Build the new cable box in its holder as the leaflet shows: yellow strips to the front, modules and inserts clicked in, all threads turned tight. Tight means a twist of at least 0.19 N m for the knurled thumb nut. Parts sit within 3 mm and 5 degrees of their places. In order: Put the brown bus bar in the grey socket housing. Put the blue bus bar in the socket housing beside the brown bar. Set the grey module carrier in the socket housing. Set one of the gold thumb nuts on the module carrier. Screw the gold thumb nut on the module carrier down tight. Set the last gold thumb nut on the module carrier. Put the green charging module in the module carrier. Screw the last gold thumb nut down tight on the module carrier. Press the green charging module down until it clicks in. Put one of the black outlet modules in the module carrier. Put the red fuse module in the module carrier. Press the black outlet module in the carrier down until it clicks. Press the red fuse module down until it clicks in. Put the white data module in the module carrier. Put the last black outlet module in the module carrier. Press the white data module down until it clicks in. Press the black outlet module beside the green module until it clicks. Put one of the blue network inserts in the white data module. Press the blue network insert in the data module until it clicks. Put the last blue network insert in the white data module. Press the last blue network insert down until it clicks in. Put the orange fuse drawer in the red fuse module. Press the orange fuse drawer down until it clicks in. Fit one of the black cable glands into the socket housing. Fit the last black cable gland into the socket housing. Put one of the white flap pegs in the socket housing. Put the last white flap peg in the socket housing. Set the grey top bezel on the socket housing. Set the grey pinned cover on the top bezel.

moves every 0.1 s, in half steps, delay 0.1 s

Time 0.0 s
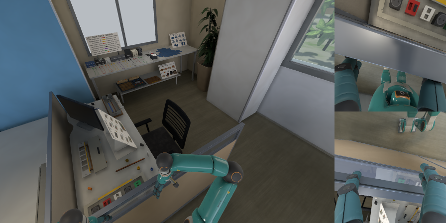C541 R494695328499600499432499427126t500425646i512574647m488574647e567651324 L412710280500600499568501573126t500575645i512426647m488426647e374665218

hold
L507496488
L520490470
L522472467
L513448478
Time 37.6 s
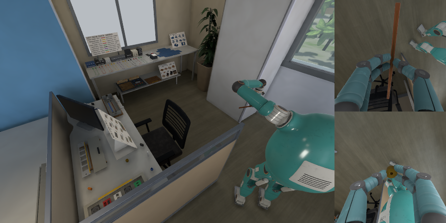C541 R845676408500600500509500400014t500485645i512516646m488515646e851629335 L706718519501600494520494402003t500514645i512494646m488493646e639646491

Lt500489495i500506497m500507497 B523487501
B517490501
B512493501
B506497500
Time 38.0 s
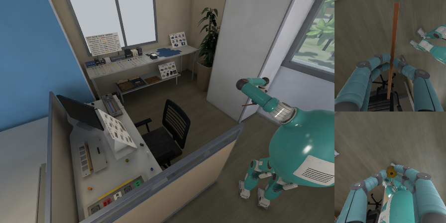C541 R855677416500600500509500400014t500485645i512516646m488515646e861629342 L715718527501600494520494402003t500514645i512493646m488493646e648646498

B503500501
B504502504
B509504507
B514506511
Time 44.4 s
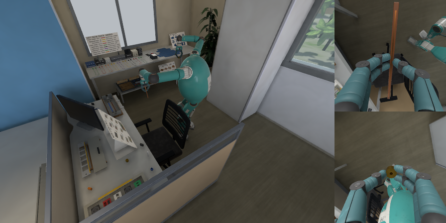C541 R531677744500600500598500518014t500484645i512516646m488515646e604629757 L432718596505600501596494528003t500513644i512493646m488493646e466646531

B569482557
B569482557
B570482559
B571482560
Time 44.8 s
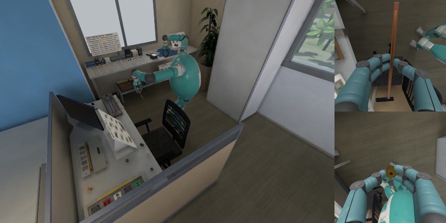C541 R485677754500600500594500535014t500484645i512516646m488515646e554629779 L413718590505600502589494544003t500513644i512493646m488493646e458646533

B571482559
B570481558
B569482558
B568482558
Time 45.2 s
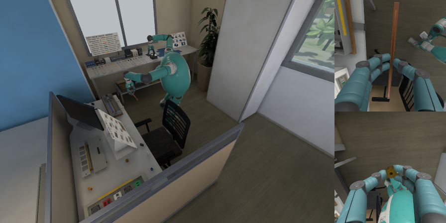C541 R435677754500600500586500551014t500484645i512516646m488515646e499629792 L395718581505600503580494560003t500513644i512493646m488493646e450646533

B566482556
B564483554
B563484553
B560484551
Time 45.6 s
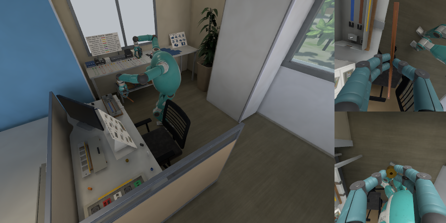C541 R389676747500600500576500565014t500484645i512516646m488515646e445629795 L380717569504600504568494573003t500513644i512493646m488493646e442646531

B557484548
B554485545
B550486542
B546487539
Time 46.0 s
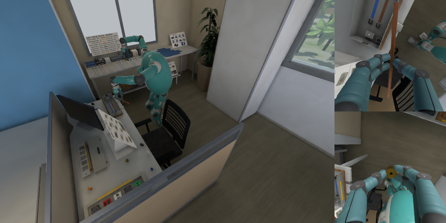C541 R351677734500600500565500576014t500484645i512516646m488515646e399629790 L368718557503600505556494582003t500513644i512493646m488493646e436646529

B542488536
B538489532
B533490528
B529491525
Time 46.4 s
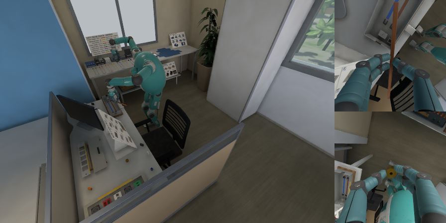C541 R324677721500600500556500583014t500484645i512516646m488515646e365629782 L361718546503600505547494588003t500513644i512493646m488493646e431646526

B525493521
B519494517
B514496512
B509497508
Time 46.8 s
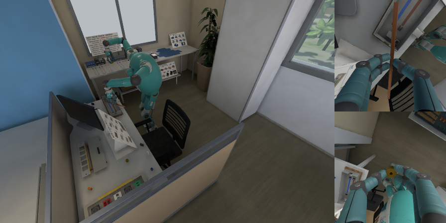C541 R309677711500600500550500586014t500484645i512516646m488515646e346629775 L357718540503600505541494591003t500513644i512493646m488493646e429646524

B505498504
hold
hold
hold
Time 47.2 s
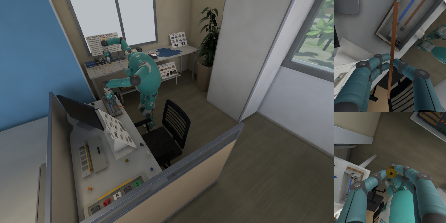C541 R305676709500600500549500587014t500484645i512516646m488515646e341629773 L357718539502600505539494592003t500513644i512493646m488493646e428646524

hold
hold
L487510522501508498500
L475522546503516499500
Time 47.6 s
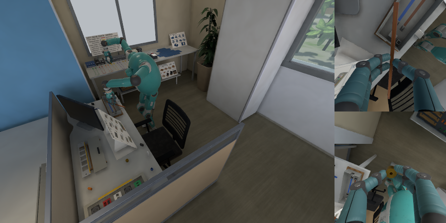C541 R306676709500600500549500587014t500484645i512516646m488515646e342629773 L357718539502600505539494592003t500513644i512493646m488493646e428646524

L463532566504522498500
L453536579504526498500
L449538581504528498500
L446538582505530496500
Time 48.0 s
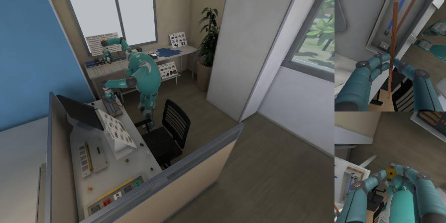C541 R306676709500600500549500587014t500484645i512516646m488515646e342629773 L349724552505600507553491584003t500513644i512493646m488493646e417652526

L446536582505530496500
L446536582504530498500e418526540
L446538582504530498500e419526547
L446538579505528496500e422530553
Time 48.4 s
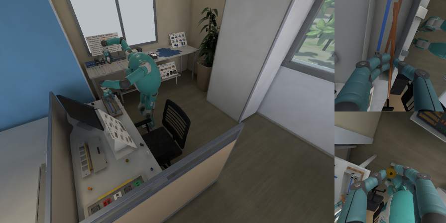C541 R305676709500600500549500587014t500484645i512516646m488515646e341629773 L338732571510599509571487569003t500513644i512493646m488493646e398659534

L450538573505526496500e430532559
L459540564504524498500
L476534537501514498500
L493526512500504500500
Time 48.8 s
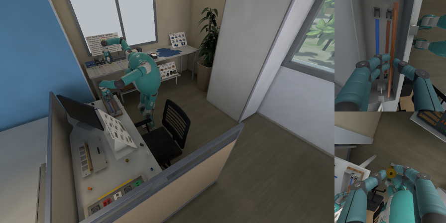C541 R305676709500600500549500587014t500484645i512516646m488515646e342629773 L327741587515598509583482553003t500513644i512493646m488493646e382666547

L500512500
L501504498
hold
hold
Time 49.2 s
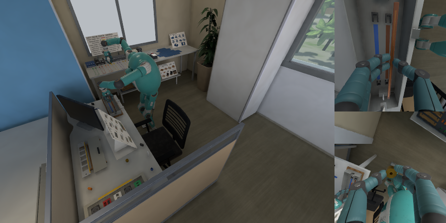C541 R306676709500600500549500587014t500484645i512516646m488515646e342629773 L326745588515598509584482551003t500513644i512493646m488493646e381668548

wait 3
Rt500510496i500492497 L500518500
L498536499
L498544496
L498540496500498500500
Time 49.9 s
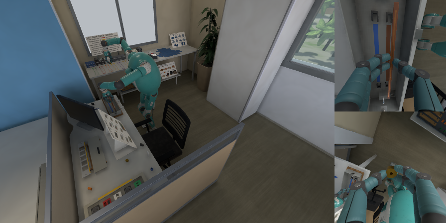C541 R305676709500600500549500587014t500484645i512516646m488515646e342629773 L326749588515598509584482551003t500513644i512493646m488493646e381670549

L498526499
hold
hold
hold
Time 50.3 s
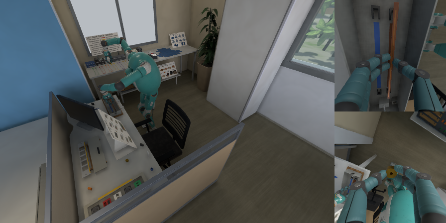C541 R305676709500600500549500587014t500484645i512516646m488515646e342629773 L326754588515598509583482552003t500513644i512493646m488493646e380673550

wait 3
L504508498498498499500
L505514496
L504514498
L500510500
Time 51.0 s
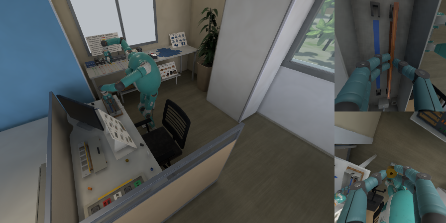C541 R305676709500600500549500587014t500484645i512516646m488515646e342629773 L326756587515598509583482553003t500513644i512493646m488493646e381674551

L500508500
L500506500
L498504499
hold
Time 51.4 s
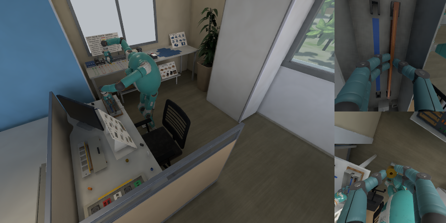C541 R305676709500600500549500587014t500484645i512516646m488515646e342629773 L326758587515598509583482553003t500513644i512493646m488493646e381675551

L498502499
L498504499
hold
hold
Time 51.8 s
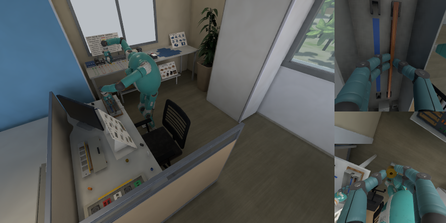C541 R306676709500600500549500587014t500484645i512516646m488515646e342629773 L326758587516598509583482553003t500513644i512493646m488493646e380676551

hold
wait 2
L497496501500498500500
L499492502
L499490502
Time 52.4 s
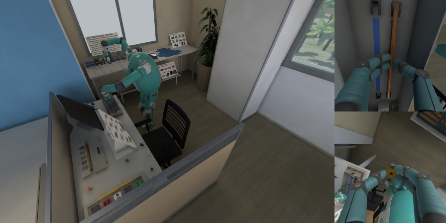C541 R306676709500600500549500587014t500484645i512516646m488515646e342629773 L326758587516598509582482554003t500513644i512493646m488493646e380676551

L499492502
L499498502
L501502503
L501504503
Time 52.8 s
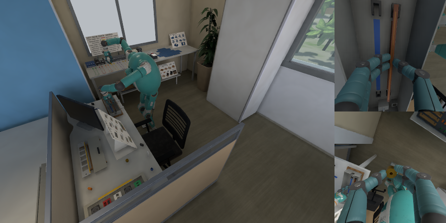C541 R306676709500600500549500587014t500484645i512516646m488515646e342629773 L326757587516598509582482554003t500513644i512493647m488493646e380675551

L499504502
L497504501
L497504501
hold
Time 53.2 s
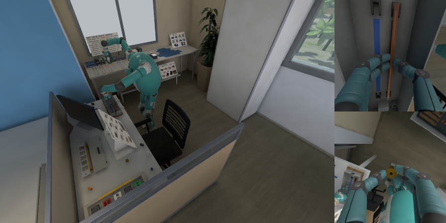C541 R306676709500600500549500587014t500484645i512516646m488515646e342629773 L326758587516598509582482554003t500513644i512493646m488493646e380675551

L499504502
hold
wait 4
L498498503
L497494505
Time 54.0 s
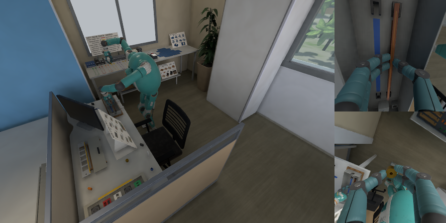C541 R306676709500600500549500587014t500484645i512516646m488515646e342629773 L326758587516598509582482554003t500513644i512493646m488493646e380676551

L498492503
L498492503
hold
L501502503
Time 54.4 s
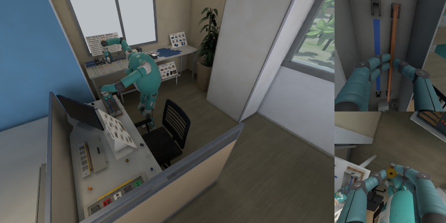C541 R306676709500600500549500587014t500484645i512516646m488515646e342629773 L326757588516598509582482554003t500513644i512493647m488493646e380675551

L501506503
L499506502
hold
L496502502
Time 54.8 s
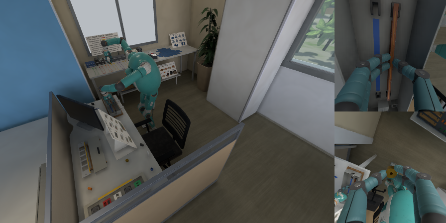C541 R306676709500600500549500587014t500484645i512516646m488515646e342629773 L326758588516598509582482554003t500513644i512493647m488493646e380675551

L496502502
L498504503t500491496i500508497m500509496
hold
hold
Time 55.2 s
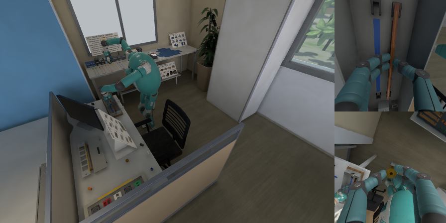C541 R306676709500600500549500587014t500484645i512516646m488515646e342629773 L326758588516598509582482554003t500513644i512493646m488493646e380676552

hold
hold
hold
L498498503
L498494503
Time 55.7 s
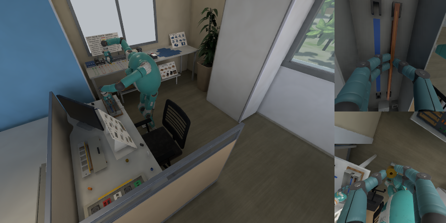C541 R306676709500600500549500587014t500484645i512516646m488515646e342629773 L326758588516598509582482554003t500514644i512494646m488493646e380676552

L500492504
L500492504
hold
L498502503
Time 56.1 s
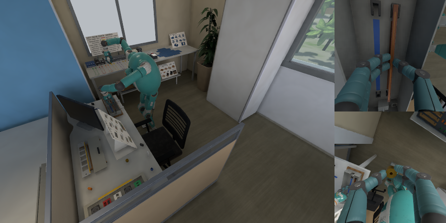C541 R306676709500600500549500587014t500484645i512516646m488515646e342629773 L326757588516598509582482554003t500514644i512493647m488493646e380675551

L498504503
L498506503
hold
L496502502
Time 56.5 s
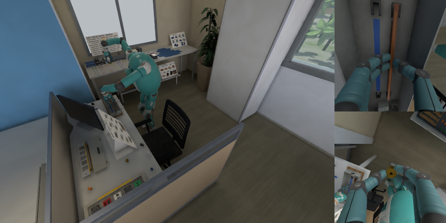C541 R306676709500600500549500587014t500484645i512516646m488515646e342629773 L326758588516598509582482554003t500514644i512493647m488493646e380675552

L496502502
L498504503
hold
hold
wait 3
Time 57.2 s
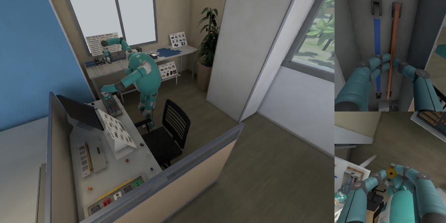C541 R306676709500600500549500587014t500484645i512516646m488515646e342629773 L326758588516598509582482554003t500514644i512494647m488493646e380676552

L500500500
L503498499
L503498499500498500500
L502498501
L502498501500498500500
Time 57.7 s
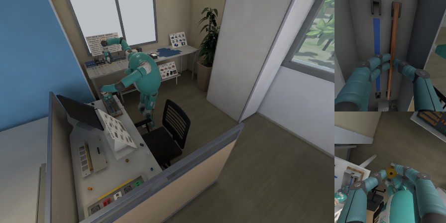C541 R305676709500600500549500587014t500484645i512516646m488515646e342629773 L326758588515598509582482554003t500514644i512494647m488493646e380676551

hold
hold
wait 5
L501500498501502498500
hold
